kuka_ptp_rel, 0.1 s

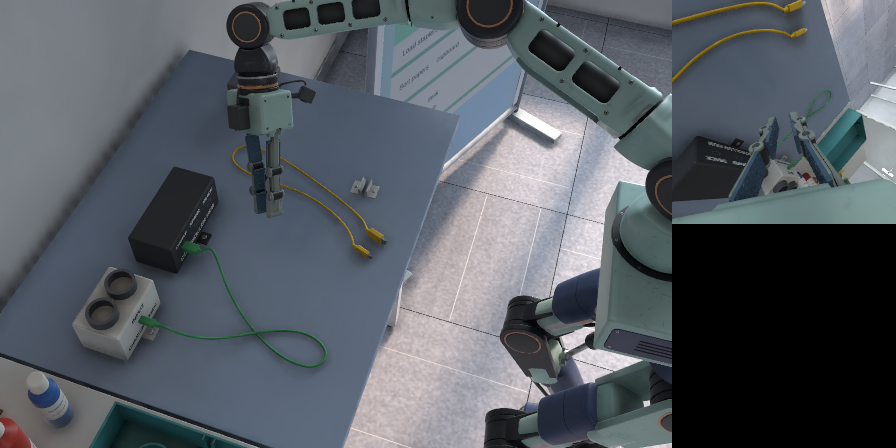R joints 27 71 53 51 -17 84 -51, 637 57 111, -20 52 -83, -79 42 45, 22. Torso joints 332. Base. Camera 316 782 1077, 17 -59 -79, -96 -28 0

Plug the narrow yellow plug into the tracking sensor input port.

PTP_REL {A1 0.38, A2 -1.36, A3 0.32, A4 2.66, A5 -1.84, A6 -0.02, A7 -4.66}
